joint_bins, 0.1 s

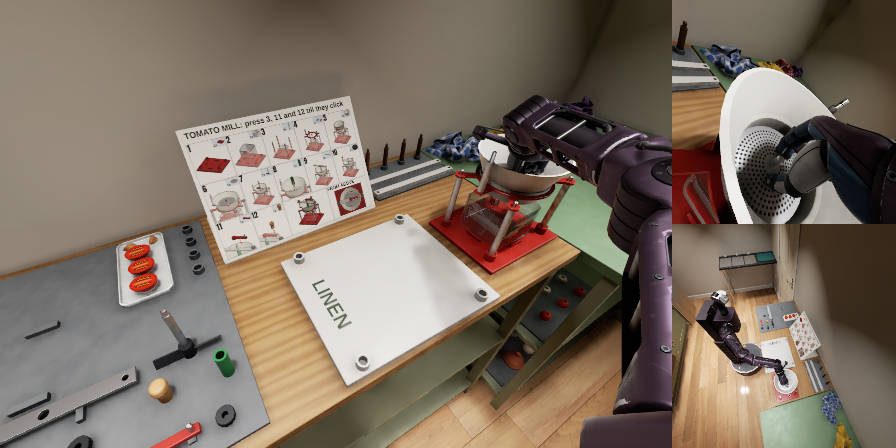R joints 104 52 -118 49 70 -62 64, 595 -543 159, 2 -8 -100, 51 -86 8, 26, tips 13 20 104, 20 59 106, 5 59 105, -8 33 55, -18 32 49. Torso joints 661. Base. Head -14 41. Camera 133 -24 530, 73 -18 -66, -24 -97 0

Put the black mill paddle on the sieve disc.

130 128 129 128 128 126 126 83 128 128 128 128 128 128 128 128 128 128 128 128 128 128 128 128 128 128 128 128 128
